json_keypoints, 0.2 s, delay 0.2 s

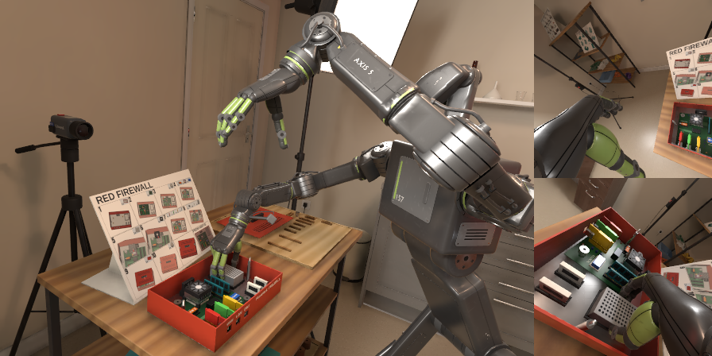R 563 -156 38, 0 -1 -100, 71 70 -1, 44, tips 15 17 124, 24 76 125, 6 76 125, -10 43 55, -22 42 51. L 579 121 478, 0 0 -100, -100 0 0, 96, tips 15 12 123, 21 -106 124, 4 -106 125, -13 -107 122, -28 -104 102. Base. Camera 709 723 568, -25 -93 -25, -97 23 11
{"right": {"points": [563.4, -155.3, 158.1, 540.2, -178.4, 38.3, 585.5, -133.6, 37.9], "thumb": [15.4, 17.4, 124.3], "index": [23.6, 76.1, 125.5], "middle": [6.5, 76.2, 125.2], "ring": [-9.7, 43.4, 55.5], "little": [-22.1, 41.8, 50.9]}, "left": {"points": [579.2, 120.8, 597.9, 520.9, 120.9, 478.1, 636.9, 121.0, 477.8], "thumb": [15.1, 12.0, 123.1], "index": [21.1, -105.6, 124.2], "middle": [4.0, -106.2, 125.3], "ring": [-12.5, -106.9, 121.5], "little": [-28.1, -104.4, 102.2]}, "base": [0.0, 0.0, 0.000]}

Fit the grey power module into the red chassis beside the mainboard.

{"right": {"points": [563.2, -155.1, 161.7, 539.9, -178.6, 41.9, 585.7, -133.2, 41.5], "thumb": [15.4, 15.2, 124.3], "index": [23.8, 78.5, 125.5], "middle": [6.3, 78.6, 125.4], "ring": [-9.8, 43.6, 55.3], "little": [-21.6, 41.5, 51.3]}, "left": {"points": [578.1, 120.4, 598.5, 519.9, 120.5, 478.6, 635.9, 120.6, 478.4]}, "base": [-0.1, 0.0, -0.001]}
